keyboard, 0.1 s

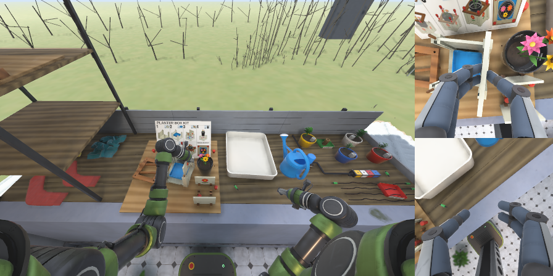R 389 672 257, 18 91 37, 83 6 -55, 50, tips 0 -34 145, 12 33 146, -12 33 146. L -129 717 499, 1 94 35, 98 7 -21, 2, tips 0 10 145, 12 -9 147, -12 -9 147. Base. Head 0 46. Camera 928, 0 72 70, 100 0 0

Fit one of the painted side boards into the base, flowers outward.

L> a1 f10 x2
